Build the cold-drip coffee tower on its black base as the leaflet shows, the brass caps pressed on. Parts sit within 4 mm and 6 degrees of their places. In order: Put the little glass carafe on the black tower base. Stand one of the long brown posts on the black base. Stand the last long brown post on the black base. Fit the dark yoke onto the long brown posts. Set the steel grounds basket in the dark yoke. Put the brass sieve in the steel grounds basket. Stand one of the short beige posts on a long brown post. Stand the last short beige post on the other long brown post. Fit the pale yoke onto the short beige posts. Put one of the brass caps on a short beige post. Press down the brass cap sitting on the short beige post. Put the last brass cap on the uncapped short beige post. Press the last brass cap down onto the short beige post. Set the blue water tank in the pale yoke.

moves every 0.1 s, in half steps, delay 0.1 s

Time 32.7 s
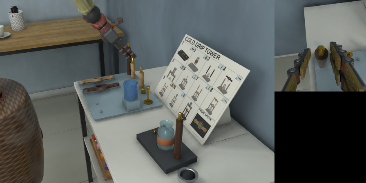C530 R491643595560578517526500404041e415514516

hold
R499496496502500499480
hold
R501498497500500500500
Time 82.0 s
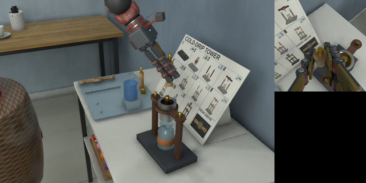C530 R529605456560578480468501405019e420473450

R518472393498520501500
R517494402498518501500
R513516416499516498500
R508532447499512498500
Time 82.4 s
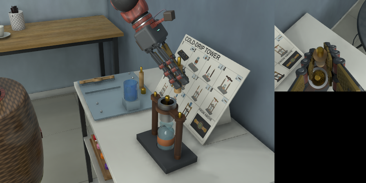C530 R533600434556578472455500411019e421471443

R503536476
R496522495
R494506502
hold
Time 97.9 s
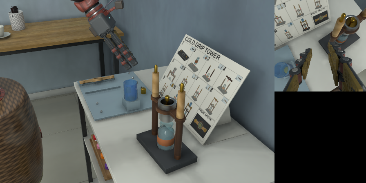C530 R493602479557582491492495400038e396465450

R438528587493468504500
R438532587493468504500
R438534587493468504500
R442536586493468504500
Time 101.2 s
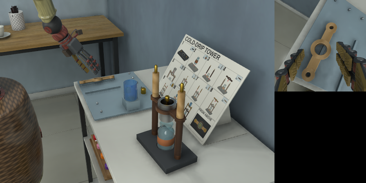C530 R444653571550585518573470439070e396501512

R520532504
R514522504
R506510500
hold
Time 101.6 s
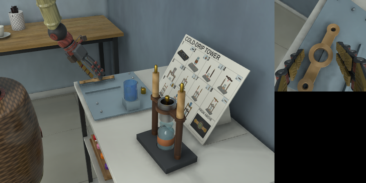C530 R448660573551584519573469439068e399508515

hold
R499496496500500500482
hold
hold
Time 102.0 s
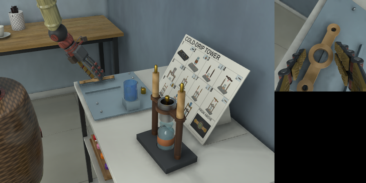C530 R449661573551584519573469439061e399509515

hold
hold
hold
hold
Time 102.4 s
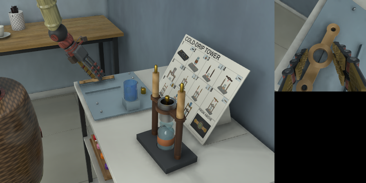C530 R449661573551584519573469439054e399509515

R499496498502500499490
hold
hold
hold
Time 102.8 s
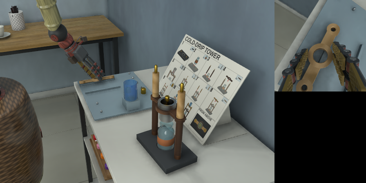C530 R449661573551584519573470439053e399509515

hold
hold
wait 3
R499494496
hold
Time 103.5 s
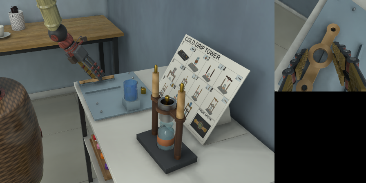C530 R449661573551584519573470439053e399509515

hold
hold
R501478497
R503456495
R510440478500504500500
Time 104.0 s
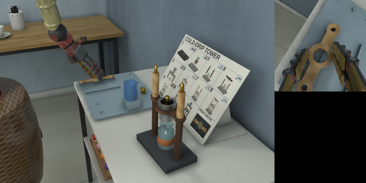C530 R449660573551584519573470439053e399508514

R521438453501510502500
R534430436503516501500
R541426426504520501500
R543426419504524501500
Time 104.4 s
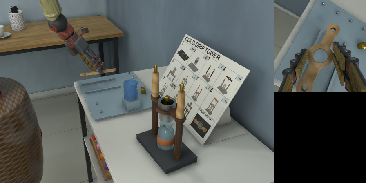C530 R453647565551584518570471435053e400496505

R544426416504526501500
R544428416504526501500
R544428416506526500500
R544428416506528500500
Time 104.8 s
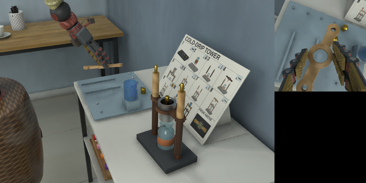C530 R462632549553584512558475422053e401484491

R544426416506530500500
R544426416506530500500
R544426416506530500500
R544426416506530498500
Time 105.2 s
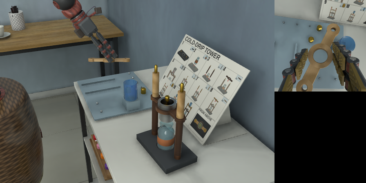C530 R471617532554584507542480411053e400474476

R542426417508530498500
R542426417508532498500
R544424416507532496500
R546428416505532496500
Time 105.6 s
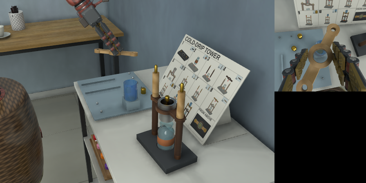C530 R480602515555583500522486403053e397466462

R547434411505534496500
R550444406507536496500
R551452404507536496500
R551460399504534494500
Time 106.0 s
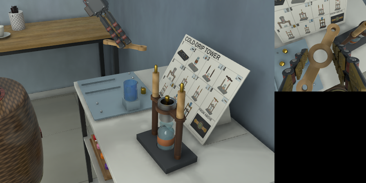C530 R490589497556582492498491400053e392462452

R553468399504534494500
R555478396504536494500
R557486396504536494500
R556492394502534493500
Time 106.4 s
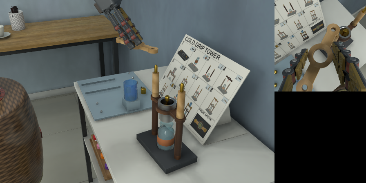C530 R501583476555581482474496403053e392461447

R556494394502532493500
R553496397502530493500
R550500402501528496500
R538504423499522496500
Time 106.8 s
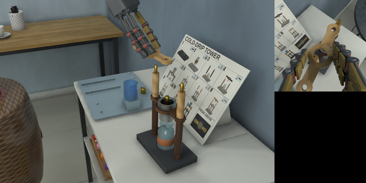C530 R513582454553580472453500412053e398462445

R527506447499514496500
R512504473499508498500
hold
R497496499
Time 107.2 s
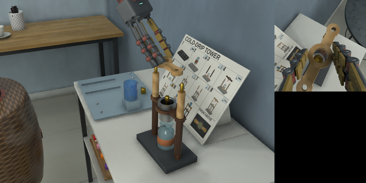C530 R519584442550580466443501418053e404464445

hold
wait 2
R498498501
hold
R498498501
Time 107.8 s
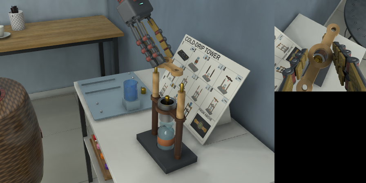C530 R519584442550579466443501418053e405464445

hold
R497498499
hold
R503502501
R512510505499500498500
R519520506
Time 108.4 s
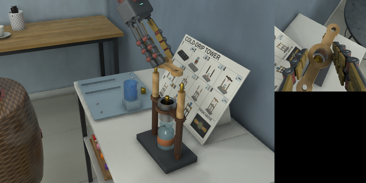C530 R519584443550579466443501418053e405464445

R519526506
R512528505
R503528501
R498526501
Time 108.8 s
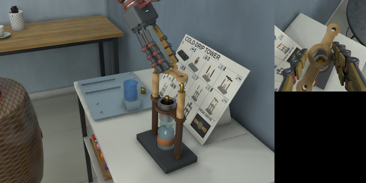C530 R523590444550579465443500418053e411467447

R496528499
R497530499
R500526500
R498518501500500500511
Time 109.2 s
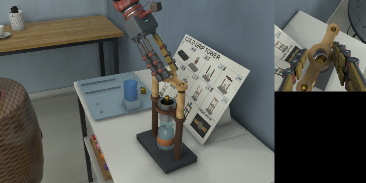C530 R523597444551579466443501418053e415469448

hold
hold
hold
hold
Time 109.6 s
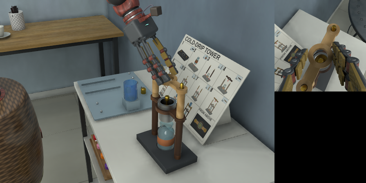C530 R523599444551579465443501418054e416470448

hold
hold
hold
R497498499
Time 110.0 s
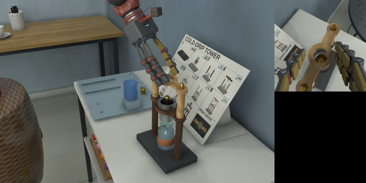C530 R523600444551579465443501418064e417470448

R497498499
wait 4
R497496499
hold
hold
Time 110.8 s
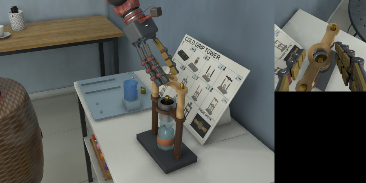C530 R523599444551579466443501418064e417470448

R497496499
hold
R496494499
R490480503
R485462511500498500500
R471446528502494499500
R458444547500490500481
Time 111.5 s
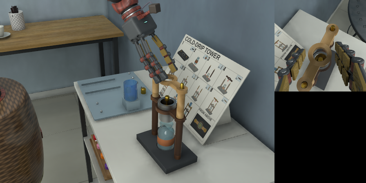C530 R522596445551579466444501417064e413469448

R451464570500484500500
R451492589500478500500
R452518598500476500500
R453532595500474500500
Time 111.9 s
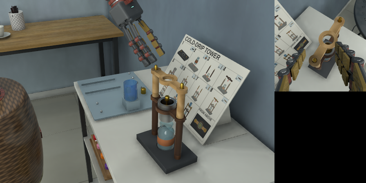C530 R513589459555579472453501412063e403465448

R452540593500474500500
R451546589501474502500
R452552587503474501500
R454554584502472499500
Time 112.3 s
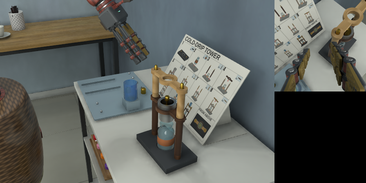C530 R503597479559578481469500405045e401467453

R452556585502472499500
R452556585503474501500
R453560582503474501500
R455562582500474500500
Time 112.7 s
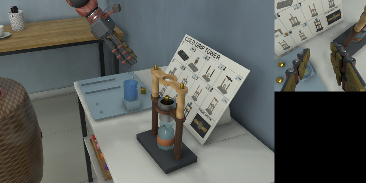C530 R494608497562578492487500401045e402472460

R457562581500474500500
R458562583503474501500
R459564581503474501500
R463566579502476499500
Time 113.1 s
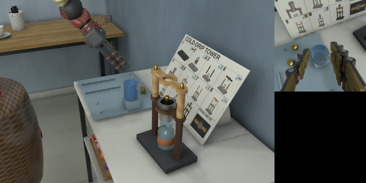C530 R485622515563578503505500400045e404480470

R469570579502478499500
R475574578503480501500
R485578572503482501500
R497576562503486501500
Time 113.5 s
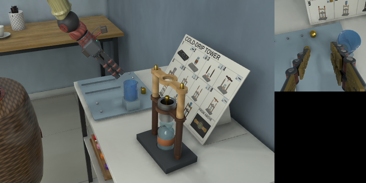C530 R478636532562577512520499402045e406492481

R506562544502490499500
R512542525
R509520508
hold
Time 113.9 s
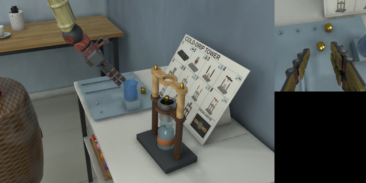C530 R479650542561577516526500404045e410503490

R499498496
hold
hold
hold
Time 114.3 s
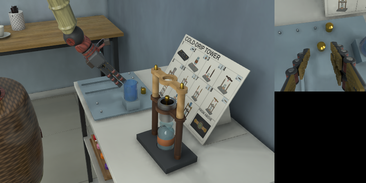C530 R480651542561577517527500404045e410505490

R502496499
hold
R501496497
hold
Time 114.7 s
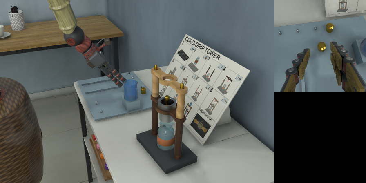C530 R480651543561577517527500404045e410505490

hold
hold
R510508499
R521522500501500502500
R532536502
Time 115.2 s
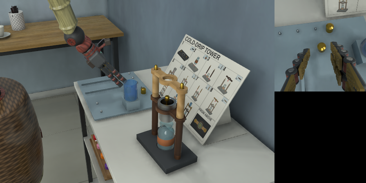C530 R481651543561577517527500404045e411505490

R536542507500500500488
R531538505500500500500
R520526502
R508508499
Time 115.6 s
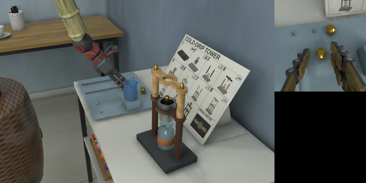C530 R488660544560578517527500404045e417513493

R501500497
hold
R499496498500500500479
hold
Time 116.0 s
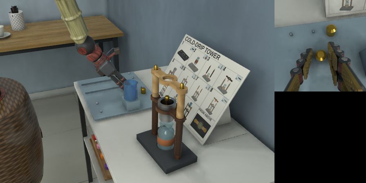C530 R489662544560578517527500404033e418515494

hold
hold
hold
hold
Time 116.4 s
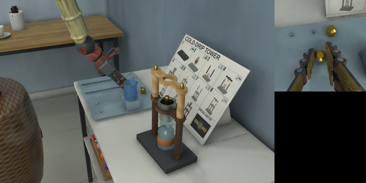C530 R489662544560578517527500404023e418515494

hold
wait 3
R499498496
hold
hold
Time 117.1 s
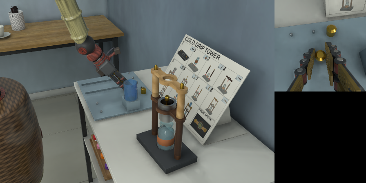C530 R489662544560578517527500404022e418515494

R499478496
R498456494
R503428491500502500500
R508412480500504500500
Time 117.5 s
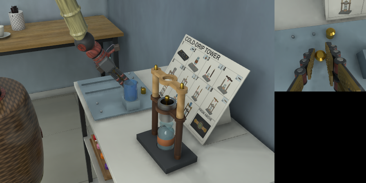C530 R489657544560578517527500404022e417512492

R519402467500506500500
R526404450500510500500
R534410436500514500500
R539416426499516498500
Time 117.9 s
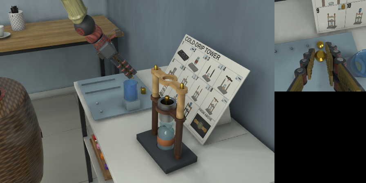C530 R493637536561578514522501402022e414497484

R542422421499516498500
R542428417500518500500
R546432414500520500500
R548436413497520499500
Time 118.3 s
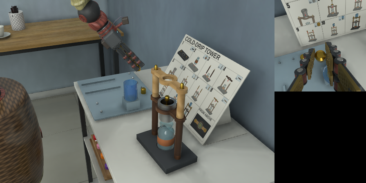C530 R502622520562578508510501401022e413485473

R548436413497518499500
R548438413499518498500
R549438411499520498500
R548440409499520498500
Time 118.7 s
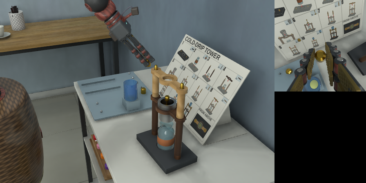C530 R511610502563577499498501400022e412477464

R546440407500520500500
R545442406498520501500
R543444406497520499500
R541446405499520498500
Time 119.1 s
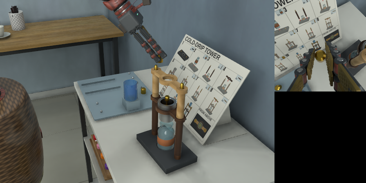C530 R521598483562578491484501401022e412470457

R536446402499520498500
R531446400499520498500
R526452397497520499500
R521456395498520501500
